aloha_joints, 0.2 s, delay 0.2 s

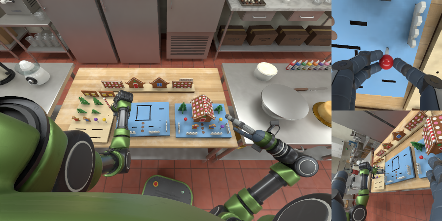R joints 38 -12 129 112 -101 92, 416 -192 1269, 57 74 -36, 22 -56 -80, 126, tips 0 -75 146, 12 74 147, -12 74 147. L joints 19 7 87 -38 -91 -94, 467 420 937, 1 -3 -100, -28 96 -3, 15, tips 0 18 144, 12 -14 146, -12 -14 146. Torso joints 805. Base. Camera 98 18 1795, 50 13 -86, 26 -97 0
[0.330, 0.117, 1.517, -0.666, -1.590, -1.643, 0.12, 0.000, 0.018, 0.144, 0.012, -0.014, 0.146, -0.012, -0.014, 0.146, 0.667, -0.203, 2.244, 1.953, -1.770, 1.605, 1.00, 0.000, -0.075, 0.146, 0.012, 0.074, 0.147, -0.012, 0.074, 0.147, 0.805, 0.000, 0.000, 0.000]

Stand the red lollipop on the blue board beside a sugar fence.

[0.332, 0.118, 1.497, -0.666, -1.574, -1.633, 0.00, 0.000, 0.004, 0.138, 0.012, -0.004, 0.142, -0.012, -0.003, 0.142, 0.667, -0.202, 2.244, 1.953, -1.770, 1.605, 1.00, 0.000, -0.075, 0.146, 0.012, 0.074, 0.147, -0.012, 0.074, 0.147, 0.805, 0.000, 0.000, 0.000]
